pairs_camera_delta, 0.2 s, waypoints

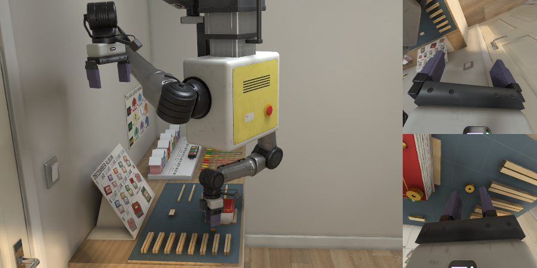R 44 336 1729, 3 96 28, 38 24 -89, 38. L -252 -148 1228, 7 96 27, -62 25 -74, 94. Base. Camera 855, -3 -96 -27

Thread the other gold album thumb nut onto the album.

R: position x=+1 y=+31 z=+9 grip=-10 | L: position x=-1 y=+1 z=+0 | base forward=+0 left=+0 turn_left=+0.0
